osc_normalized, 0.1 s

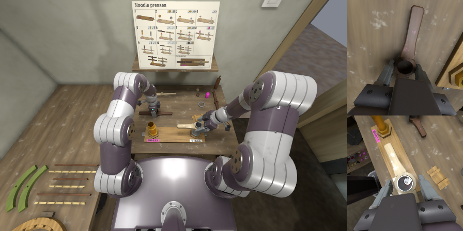R 346 -149 131, 13 50 -86, 96 -27 -1, 71. L 511 137 24, 0 0 -100, -100 1 0, 57. Base. Head 0 57. Camera 13 0 753, 54 0 -84, 0 -100 0

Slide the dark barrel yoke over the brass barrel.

[0.003, -0.001, 0.063, -0.014, 0.003, 0.013, -0.52, -0.037, 0.005, 0.134, 0.000, 0.000, 0.000, 0.02, 0.000, 0.000, 0.000, 0.000, 0.000]
